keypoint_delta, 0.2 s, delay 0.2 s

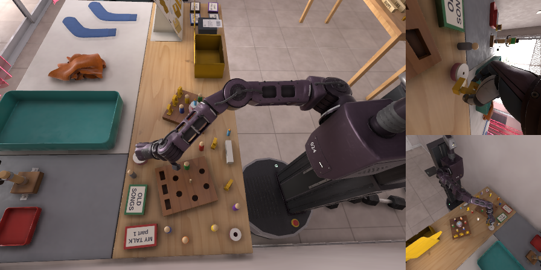R -188 703 307, -15 77 62, -93 11 -36, 18, tips 13 18 104, 12 59 105, 6 38 53, -8 34 48, -18 34 43. Camera 775, 4 88 47, 100 -4 0

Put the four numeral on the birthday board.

R506486486459513477495512477t501514497i502487496m500500500r500501499l500501499
